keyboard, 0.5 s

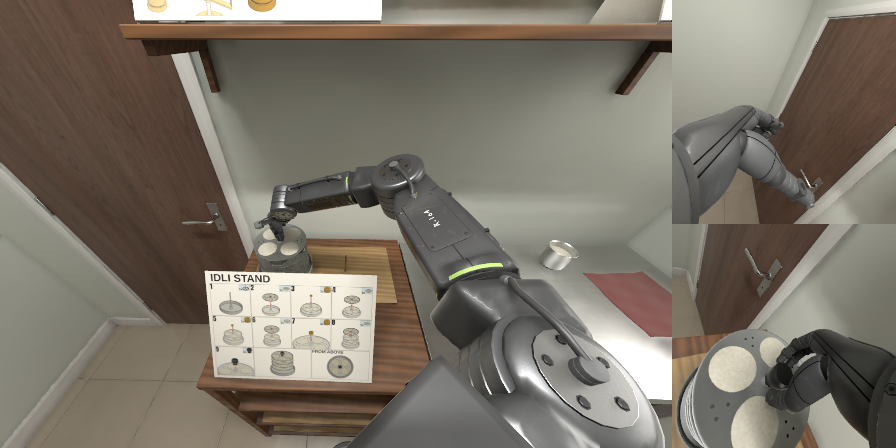R -188 502 541, 2 100 -1, -53 2 84, 36, tips 12 15 104, 21 63 105, 6 64 106, -8 34 51, -18 33 46. L -376 84 191, 4 39 92, 100 3 -6, 81, tips 13 10 103, 18 -89 104, 3 -89 105, -11 -90 102, -24 -88 86. Base. Head -35 40. Camera 1608, 0 65 76, 100 0 0

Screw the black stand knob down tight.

R> w1 q25 x11 thumb 1 6 0 index 0 -7 0 middle 0 -5 0 ring 0 -1 5 little 1 -1 3
